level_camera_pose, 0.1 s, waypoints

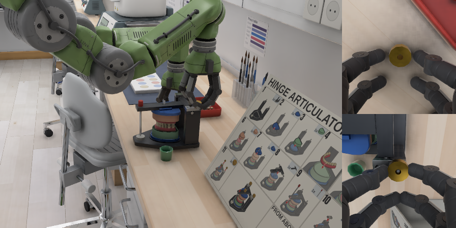R 94 402 978, 0 100 0, 95 0 30, 19, tips 17 -18 147, 18 17 147, -18 7 143, -18 -5 142. L 31 530 1202, 0 100 0, 86 0 -51, 32, tips 19 24 147, 18 -24 147, -18 -23 147, -18 23 146. Base. Camera 1396, 2 41 91, 100 -4 0
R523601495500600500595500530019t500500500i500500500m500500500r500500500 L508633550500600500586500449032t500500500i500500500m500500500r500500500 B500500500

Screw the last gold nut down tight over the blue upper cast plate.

R524601495500600500595500530006t500499500i500501500m500501500r500499500 L508633550500600500586500449020t500495500i500506499m500505500r500496500
